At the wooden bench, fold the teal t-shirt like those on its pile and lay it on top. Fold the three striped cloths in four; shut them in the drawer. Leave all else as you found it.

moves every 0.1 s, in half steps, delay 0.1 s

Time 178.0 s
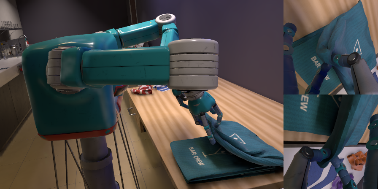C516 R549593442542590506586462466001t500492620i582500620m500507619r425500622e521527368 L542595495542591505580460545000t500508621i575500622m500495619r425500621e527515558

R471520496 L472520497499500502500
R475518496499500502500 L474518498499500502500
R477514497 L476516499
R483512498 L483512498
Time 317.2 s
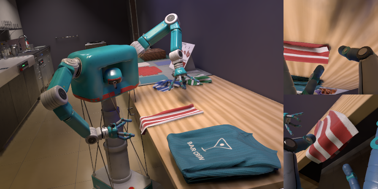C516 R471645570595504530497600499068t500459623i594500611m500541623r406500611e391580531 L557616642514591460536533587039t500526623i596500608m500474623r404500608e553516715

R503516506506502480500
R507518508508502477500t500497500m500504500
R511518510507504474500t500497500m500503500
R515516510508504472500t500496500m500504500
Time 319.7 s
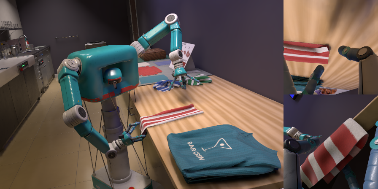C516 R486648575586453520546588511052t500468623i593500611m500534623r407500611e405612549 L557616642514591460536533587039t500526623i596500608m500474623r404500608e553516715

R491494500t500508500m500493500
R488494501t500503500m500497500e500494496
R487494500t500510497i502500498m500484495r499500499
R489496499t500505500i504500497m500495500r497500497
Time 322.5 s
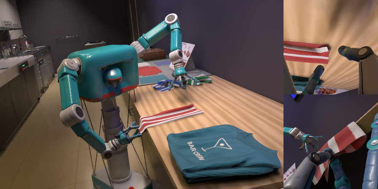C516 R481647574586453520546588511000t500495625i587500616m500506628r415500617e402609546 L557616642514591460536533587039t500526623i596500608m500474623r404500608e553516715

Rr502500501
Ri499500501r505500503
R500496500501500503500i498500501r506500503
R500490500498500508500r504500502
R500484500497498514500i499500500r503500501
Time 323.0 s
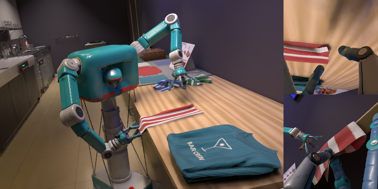C516 R481647574586453520546588511000t500495625i585500617m500506628r418500619e402609546 L557616642514591460536533587039t500526623i596500608m500474623r404500608e553516715

R498478499495498522500i503500498r503500501
R500474500493498526500r503500501
R500472500491498529500
R502470501493498530500
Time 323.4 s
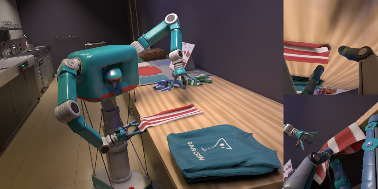C516 R481644574592468523531595508000t500495625i581500620m500507628r424500621e399600539 L557616642514591460536533587039t500526623i596500608m500474623r404500608e553516715

R502466501493498530500
R504466502493498530500
R505466503493498530500e494428477
R505466503491498529500
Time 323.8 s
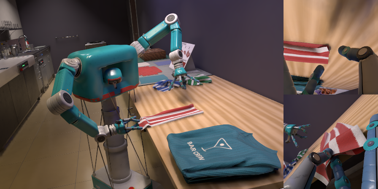C516 R482638574596491525508600502000t500496625i582500619m500507628r424500622e395585532 L557616642514591460536533587039t500526623i596500608m500474623r404500608e553516715

R508466502492498528500
R508470502495498522500t500533471
R506476501496498516500
R504484502497498510500
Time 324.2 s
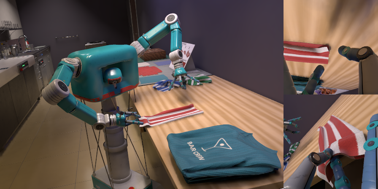C516 R483632575596512526488599497000t500496625i582500619m500507628r424500622e394572529 L557616642514591460536533587039t500526623i596500608m500474623r404500608e554516715

hold
R500496500499500502500
R498498499
hold
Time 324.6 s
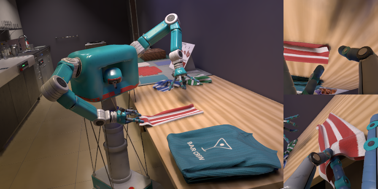C516 R484630575595517527484599496000t500496625i583500619m500507628r424500622e394568529 L557616642514591460536533587039t500526623i596500608m500474623r404500608e553516715

hold
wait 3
R504490502499500506500
R508480502497500514500
R510470503494500520500
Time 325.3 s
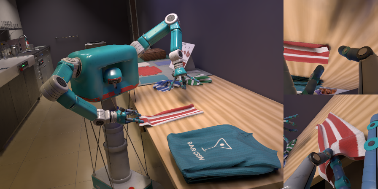C516 R484630575595519526481598495000t500496625i583500619m500507628r424500622e394567529 L557616642514591460536533587039t500526623i596500608m500474623r404500608e553516715

R512464504492500523500
R513460505492498528500e529416504 Le500500500
R513456505493498530500e538406513
R515454506493498530500e543396521
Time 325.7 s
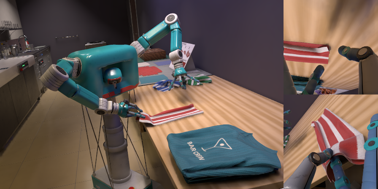C516 R486623575590536525465593490000t500496625i583500619m500507628r424500622e398553529 L557616642514591460536533587039t500526623i596500608m500474623r404500608e553516715

R515454506491498529500
R516454504491498529500
R514454503493500530500
R516448504491500529500
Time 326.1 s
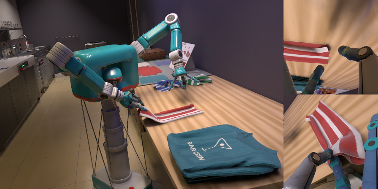C516 R489615576581554524448584484000t500496625i583500619m500507628r424500622e407531535 L557616642514591460536533587039t500526623i596500608m500474623r404500608e554516715

R516446504492498528500m500448450
R516446504493498526500
R515446506491498525500
R515446506491498525500
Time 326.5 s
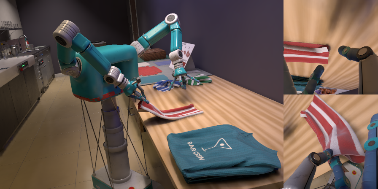C516 R492604577565573520430568479000t500497624i583500619m500507628r424500622e414509549 L557616642514591460536533587039t500526623i596500608m500474623r404500608e554516715

R515446506492500523500
R513448505493500521500
R512454504495498518500
R508466502495498513500
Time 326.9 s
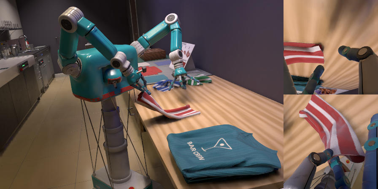C516 R495593578552584516420554475000t500497624i583500619m500507628r424500622e418495565 L557616642514591460536533587039t500526623i596500608m500474623r404500608e553516715

R504478502497500510500
R502486501
R501494503499500502500
hold
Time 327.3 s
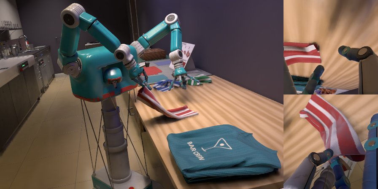C516 R496588578545588514416547474000t500497624i583500619m500507628r424500622e419492571 L557616642514591460536533587039t500526623i596500608m500474623r404500608e553516715

hold
hold
hold
hold
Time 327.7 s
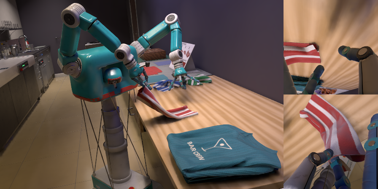C516 R496588578545588514416547474000t500497624i583500619m500507628r424500622e419492572 L557616642514591460536533587039t500526623i596500608m500474623r404500608e553516715

hold
R498498499
R496498498 B500500502
L500498504 B500500504
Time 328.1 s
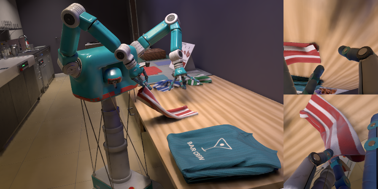C516 R496588578545588514416547474000t500497624i583500619m500507628r424500622e419492571 L557616642514591460536533587039t500526623i596500608m500474623r404500608e553516715

R496496500 L501498507 B500500507
R496496500500502500500 L501496512500498500500 B500500510
R492496498 L500496513e501508516 B500500512
R490498497500502500500 L501496512500498500500e502510517 B500501514
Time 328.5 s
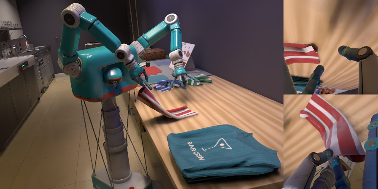C516 R497588578545588514416547473000t500497624i583500619m500507628r424500622e420491571 L558617644514591460535533588039t500526623i596500608m500474623r404500608e553516718

R489498494500504500500 L502498510500498500500 B500501515
R486498493500506500500 L502498510500498500500 B500502516
R482496491500506500500 L500498509 B500503517
R482496491500506500500 L500496509500498500500 B500503519
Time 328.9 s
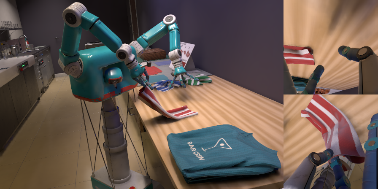C516 R498588579544588515416547472000t500497624i583500619m500507628r424500622e422491570 L558616652516591461529533590039t500526623i596500608m500474623r404500608e550518726

R481498490500506500500e481500488 L500496509 B500504520
R479498489500506500500e475504478 L500498509 B500505521
R477496488500508500500e474506473 L501498507 B500505522
R477496488500508500500e474506473 L503496508e500508513 B500506523
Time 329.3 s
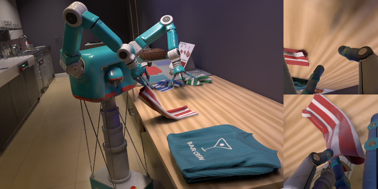C516 R499588580544588516417547471000t500497624i583500619m500507628r424500622e423491566 L559616661519591463523533592039t500526623i596500608m500474623r404500608e545518734

R475496487500508500500e472508472 L503498508500498500500 B500507524
R473498486500508500500e470510471 L500498509 B500508524
R474498484500508500500e470510471 L499496506 B500509524
R473498483500508500500e470510471 L502496505 B500510525
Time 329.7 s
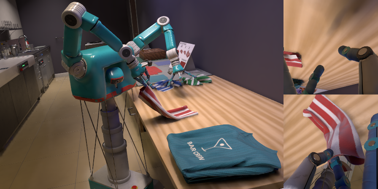C516 R499588580544588516417547471000t500497624i583500619m500507628r424500622e423492559 L558616671522591464516533593039t500526623i596500608m500474623r404500608e539519744

R474498484500510500500e469510472 L502498505 B500511524
R473498483500510500500e469510472 L502498505 B500512524
R473498483499508502500e468510474 Le501506507 B500512523
R473496483499508502500e469510477 L501498503 B500513523
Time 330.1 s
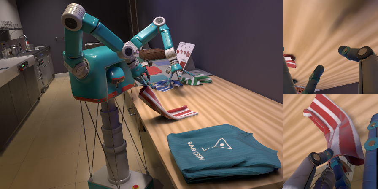C516 R499588580545588516417547470000t500497624i583500619m500507628r424500622e424494551 L558616680524591466509533594039t500526623i596500608m500474623r404500608e532519752

R472496485500510500500e468510479 L501498503 B500514522
R472496485500510500500e468510479 L502496501 B500515521
R473498483500510500500e470510480 L501496498 B499516519
R474498484500508500500e472510481 L501498498500502500500 B499517518
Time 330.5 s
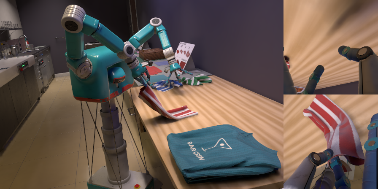C516 R500588580544588516417547470000t500497624i583500619m500507628r424500622e425497544 L557616689527591468502533594039t500526623i596500608m500474623r404500608e525520759

R475496487500508500500e474510482 L500496500 B499517520
R479498489500506500500e477512483 B499518516
R481498488500506500500e477512483 L503498499 B499519515
R481496490500506500500e478510486 B499520513
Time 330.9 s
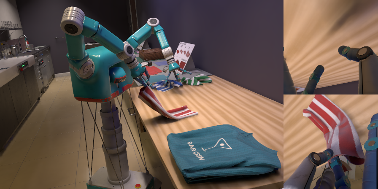C516 R499588579545588516417547471000t500497624i583500619m500507628r424500622e425499539 L555616694528591469498533594039t500526623i596500608m500474623r404500608e520520762

R481496490500506500500e480510487 L502496496500502500500 B498520510
R481498492499506502500e482510486 L502496496 B498521509
R485498494500504500500 L500496496 B498521510
R491498495500504500500 L501498498500502500500 B498521506
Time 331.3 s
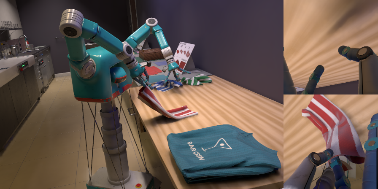C516 R498588579545588515416547472000t500497624i583500619m500507628r424500622e425501535 L555616697529591470495533594039t500526623i596500608m500474623r404500608e517520764

R491496495 L502498496 B498522504
R490496497500502500500 L501496494498502499500
R492498498500502500500 L499496493
R495498497 L501498494500502500500
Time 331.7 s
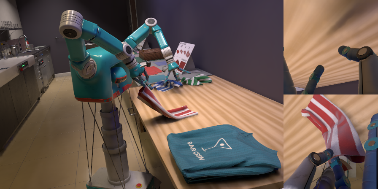C516 R497588578545588515416547473000t500497624i583500619m500507628r424500622e424502534 L555616698529591469496533594039t500526623i596500608m500474623r404500608e517519764

hold
hold
hold
B500500500
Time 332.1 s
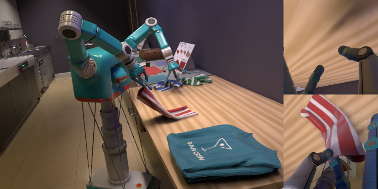C516 R497588578545588514416547473000t500497624i583500619m500507628r424500622e423503533 L555616697528591469496533594039t500526623i596500608m500474623r404500608e517519763

R500496500
R506488501499500502500
R507476504498498504500e501502498
R510464507498498504500e503506495 L497496501
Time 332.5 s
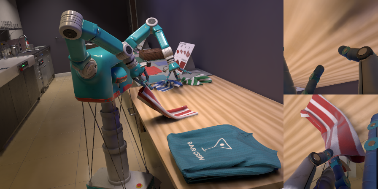C516 R498587578544589514416546473000t500497624i583500619m500507628r424500622e424502534 L556617697528591469496533594039t500526623i596500608m500474623r404500608e518519763

R517458507497498505500e506506494
R521454507495496509500e513504498
R519450508496496512500e517504502
R517448507495496513500e522498505
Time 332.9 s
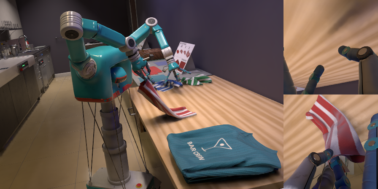C516 R501579579540591513414542470000t500497624i583500619m500507628r424500622e425503533 L555616697528591469497533594039t500526623i596500608m500474623r404500608e517519763

R517452507494494515500e527490512
R511468506492492519500
R499488502492494523500
R484512496494496520500
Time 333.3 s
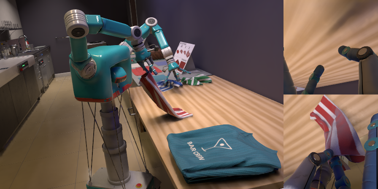C516 R504570581530595511412532466000t500497624i583500619m500507628r424500622e430502535 L555616697528591469497533594039t500526623i596500608m500474623r404500608e517519763

R475532491495498513500
R470540489495500509500
R470540489496500507500
R472540490495500509500
